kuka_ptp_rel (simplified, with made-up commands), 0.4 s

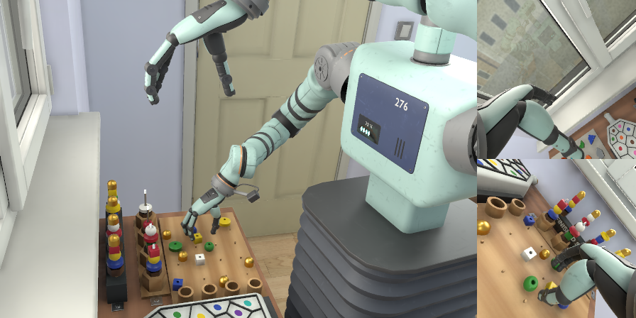R joints -2 45 -30 126 31 -78 69, 346 -241 54, 0 0 -100, 100 4 0, 43, tips 13 12 105, 20 68 106, 5 67 105. L joints 124 57 -83 100 121 -98 100, 482 83 530, 0 0 -100, -100 0 0, 81, tips 13 10 103, 18 -89 104, 3 -90 105. Torso joints 313. Base. Camera 637 590 705, -36 -82 -45, -93 37 8

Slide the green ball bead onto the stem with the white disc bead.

R: PTP_REL {A1 -1.69, A2 -3.88, A3 -0.78, A4 1.89, A5 -3.33, A6 -5.09, A7 4.01}
R: GRIP(44.1)
L: PTP_REL {A1 -0.04, A2 -0.04, A3 0.00, A4 -0.08, A5 -0.02, A6 0.01, A7 -0.05}
